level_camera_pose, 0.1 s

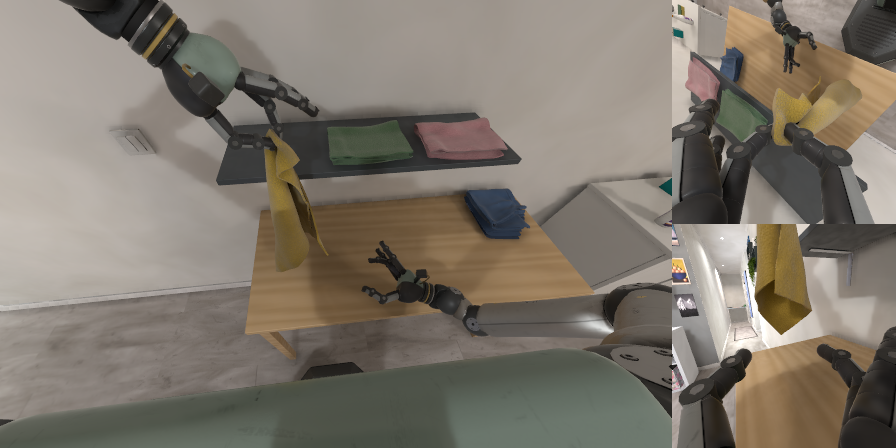R 101 607 283, -95 -12 28, 28 1 96, 74, tips 0 -47 145, 23 103 129, 0 45 147, -23 103 129. L -106 201 333, 52 84 15, -75 54 -38, 0, tips 0 8 144, 23 -78 145, 0 -6 148, -23 -78 145. Base. Head -6 52. Camera 765, 0 79 61, 100 0 0
R525652321405488528528501596074t500500500i500500500m500500500r500500500 L473550333552584515425554462000t500500500i500500500m500500500r500500500 B500500500 E500500

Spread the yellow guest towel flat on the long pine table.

R525651321405488528528501596075 L473551333548585521419552472000t500475485m500541469 E500499
